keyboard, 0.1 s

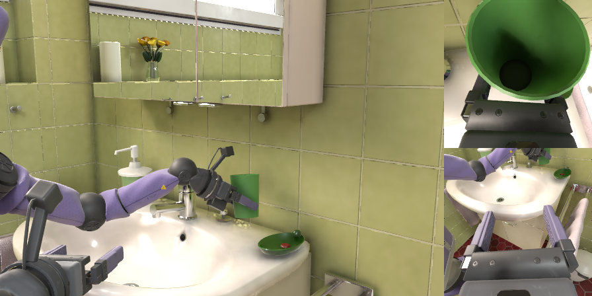R -171 221 501, 18 7 98, 98 -5 -18, 68. L 56 304 976, 81 52 26, 42 -21 -88, 61. Camera 380, 0 17 99, 100 0 0

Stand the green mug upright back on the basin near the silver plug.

L> a4 f10 w7 i3 e1 j1 x6
